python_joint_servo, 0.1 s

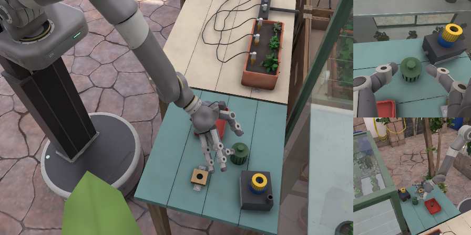R joints -2 57 6 99 12 -33 90, 817 91 99, 79 10 -60, 12 -99 0, 57, tips 0 -41 176, 30 124 157, 0 39 178, -30 124 157. Torso joints 862. Camera 978 -438 947, -36 48 -80, 84 54 -5
arm.servo_j([-0.035, 0.990, 0.107, 1.732, 0.217, -0.580, 1.572])
arm.gripper.move(0.057)
arm.move_thumb(0.000, -0.041, 0.176)
arm.move_index(0.030, 0.124, 0.157)
arm.move_middle(0.000, 0.039, 0.178)
arm.move_ring(-0.030, 0.124, 0.157)
torso.move(0.862)

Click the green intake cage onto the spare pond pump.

arm.servo_j([-0.036, 1.040, 0.107, 1.676, 0.215, -0.573, 1.566])
arm.gripper.move(0.068)
arm.move_thumb(0.000, -0.046, 0.176)
arm.move_index(0.030, 0.124, 0.158)
arm.move_middle(0.000, 0.045, 0.178)
arm.move_ring(-0.030, 0.124, 0.158)
